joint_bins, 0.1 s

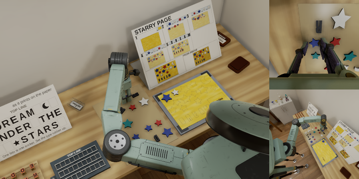R joints -59 101 83 93 79 96 55, 752 107 873, 0 0 -100, -100 0 0, 39. Torso joints 585. Base. Camera -101 448 2147, 54 -25 -80, -48 -88 -5

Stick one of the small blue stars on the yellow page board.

128 128 128 128 128 128 128 55 128 128 128 128
